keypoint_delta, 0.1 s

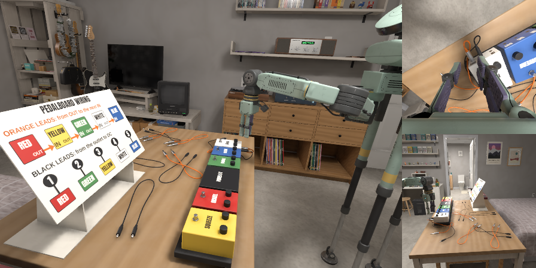R 228 323 981, 0 100 1, -66 0 -75, 33. Base. Camera 1216, 2 33 94, 100 -5 0

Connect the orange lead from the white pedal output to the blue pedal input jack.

R493500521517500487485500514
